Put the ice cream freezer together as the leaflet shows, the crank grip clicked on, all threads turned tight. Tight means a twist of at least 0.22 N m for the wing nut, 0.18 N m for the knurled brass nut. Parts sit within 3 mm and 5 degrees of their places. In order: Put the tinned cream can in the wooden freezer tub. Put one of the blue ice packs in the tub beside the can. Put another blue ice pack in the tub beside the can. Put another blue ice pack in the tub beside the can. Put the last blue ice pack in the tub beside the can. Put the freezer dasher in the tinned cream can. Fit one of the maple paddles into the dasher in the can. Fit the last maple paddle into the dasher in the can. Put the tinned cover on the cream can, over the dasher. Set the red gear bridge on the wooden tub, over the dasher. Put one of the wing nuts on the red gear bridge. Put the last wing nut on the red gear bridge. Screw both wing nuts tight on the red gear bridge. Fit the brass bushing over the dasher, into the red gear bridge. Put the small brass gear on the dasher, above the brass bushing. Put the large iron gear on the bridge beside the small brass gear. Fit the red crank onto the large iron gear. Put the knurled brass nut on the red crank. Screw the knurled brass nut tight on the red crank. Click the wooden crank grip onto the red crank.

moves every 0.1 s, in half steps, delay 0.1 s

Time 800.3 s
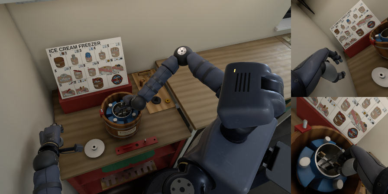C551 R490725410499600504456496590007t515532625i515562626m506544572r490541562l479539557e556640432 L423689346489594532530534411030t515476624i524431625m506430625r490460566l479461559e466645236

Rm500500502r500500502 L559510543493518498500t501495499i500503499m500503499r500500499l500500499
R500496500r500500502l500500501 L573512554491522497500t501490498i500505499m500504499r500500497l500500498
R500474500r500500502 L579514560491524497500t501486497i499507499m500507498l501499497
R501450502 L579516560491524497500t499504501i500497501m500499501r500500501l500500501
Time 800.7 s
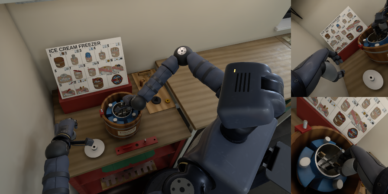C551 R490723410499600504456496590006t515532625i515562626m506544574r490541565l478539559e556639432 L438692357495596527516528405016t516466622i523436624m506434624r490460563l479461557e463647243

R500434500r500499501e510456505 L581516557491526497500e476502554
R502428499e511450502 L581514557491526497500l500500502e477498558
R506428500 L581514557491524497500
R511436502500496500500 L581514559491524497500m500499500
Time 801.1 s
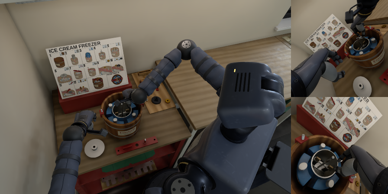C551 R490710410499600504456496590006t515532625i515562626m506544574r490540566l478539559e558631433 L453695367501598521501521402028t515474624i524431625m506431625r490460566l478461559e459647253

R523454507505482503500 L581516559489524499500
R537468511509472508500 L581516559490524501500
R547478514510466509500 L581514559490524501500
R549482513510464509500e572480533 L581514559490524501500e494500589
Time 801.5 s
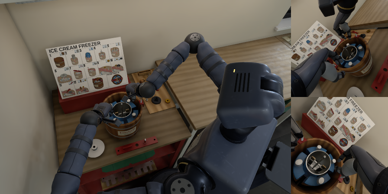C551 R496700412494600508444491582006t515532625i515562626m506544574r490540566l478539559e566625437 L471698380505599513483514402029t514475624i524431625m506431625r490460566l479461559e455649269

R549482513510464509500e575482529 L581514559490524501500e497498590
R549482513510466509500e584488529 L581514559492524501500e504502594
R549484515510466509500e591496526 L581516557491524499500e511506595
R549482515510464509500 L575516555492522501500e517504594
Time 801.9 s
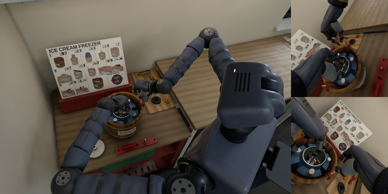C551 R506696415485598512426480564006t515532625i515562626m506544574r490540566l478539559e583621444 L489702392506600505466506406029t514475624i524431625m506431625r490460566l479461559e455649289

R549482515508464510500 L556522540494516500500
R549482515506466511500e629536520 L533526523496510501500
R549482513504466513500e638550508 L513518508
R549482513504464513500e644550494
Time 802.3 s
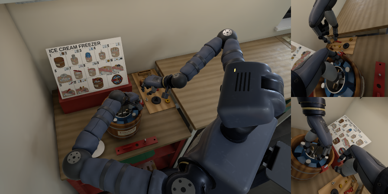C551 R517692419472595512413470538006t515532625i515562626m506544574r490540566l478539559e615627448 L499706399505600499455502410029t514475624i524431625m506431625r490460566l479461559e458651304

R549484515504464513500e643548479 L499500498
R550484517502466512500e632546466
R546484516502468512500e617540460
R539484514504470511500e590532459
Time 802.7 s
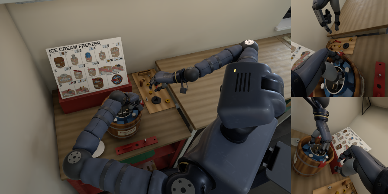C551 R527688421461592506409461514006t515532625i515562626m506544574r490540566l478539559e643637442 L499706399505600500456502410029t514475624i524431625m506431625r490460566l479461559e458651304

R522490508503482508500
R507496502
hold
hold
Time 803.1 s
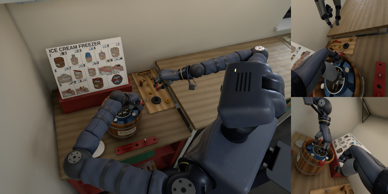C551 R530687422457590503410457507006t515532625i515562626m506544574r490540566l478539559e649639438 L499707399505600500456502410029t514475624i524431625m506431625r490460566l479461559e458651304

L500522500
L500544500
L500554500499500498500
L498552501
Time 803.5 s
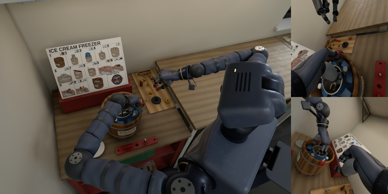C551 R530687422458590503410457507006t515532625i515562626m506544574r490540566l478539559e649639438 L499712399506600500456502410029t514475624i524431625m506431625r490460566l479461559e459654304

L500548500
L500538500
L499520498
L499506498
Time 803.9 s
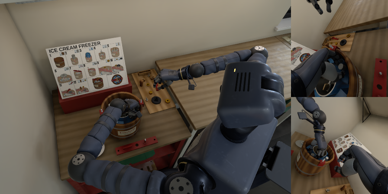C551 R530687422458591503410457507006t515532625i515562626m506544574r490540566l478539559e649639438 L499722399506600499456502410029t514475624i524431625m506431625r490460566l479461559e460660304

hold
L500500500t501497500i500504500m500504500
Lt501496500i500505500m500505500
Li500505500m500505500
Lt500497500i500505500m500505500
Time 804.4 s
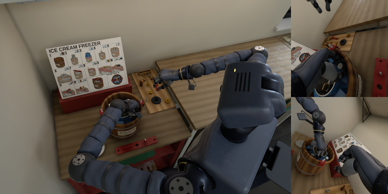C551 R530687422458591503410457507006t515532625i515562626m506544574r490540566l478539559e649639438 L499722399506600499456502410024t515473624i524434626m506434625r490460566l479461559e460660304

L500500500t500497500i500505500m500505500
Li500501500m500505500
Lt500497501m500501500
Lt500496499i499505499m500502499
Lt501492498i499508498m500504498r500500497l500500498
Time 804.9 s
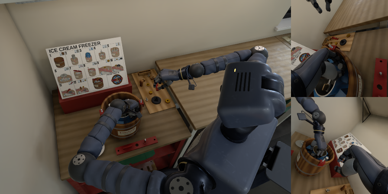C551 R530687422458591503410457507006t515532625i515562626m506544574r490540566l478539559e649639438 L499722399506600500456502410017t515470625i524437626m506438626r490460566l479461559e460660304

Lt501491497m500506498l501500497
Lt501490497i499509498m500507498r500500497
Lr500500497l501499498
Lr500500497l501500498
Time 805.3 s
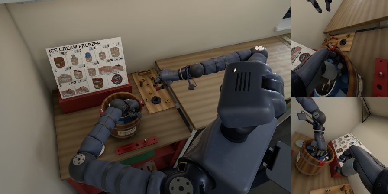C551 R530687423458591503410457507006t515532625i515562626m506544574r490540566l478539559e649639438 L499722399506600500456502410014t515469624i524439626m506440625r490460563l479461556e460660304

Lt501488496i498508497l500500498
Lt501486496i498509497m499506497r500500497l500500498
Lt501484496m499507497l500500498
Lt501490497i499507498m500505498r500499497l500499498
Lt501490497l500499498
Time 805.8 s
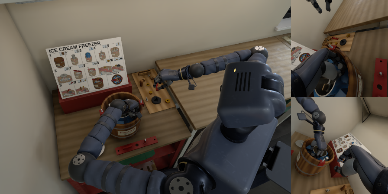C551 R530687423458591503410457507006t515532625i515562626m506544574r490540566l478539559e649639438 L499722399506600500456502410014t515469624i524439626m506440625r491460559l479460553e460660304

Lt501488496i499509497
Lt501486496i498509497m500506497r499499499l500499499
Lt501488496
Lt501490497i498507498m500505498r499499499l500499499
